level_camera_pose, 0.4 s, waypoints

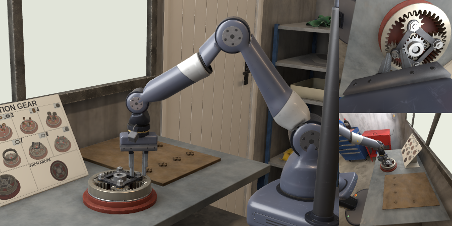R -83 586 1548, 0 100 -1, -99 -1 -16, 27. Base. Camera 673, 1 25 97, 100 -2 0
R479646637500600499401499484027 B500500500

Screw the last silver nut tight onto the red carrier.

R479646637500600500416500446000
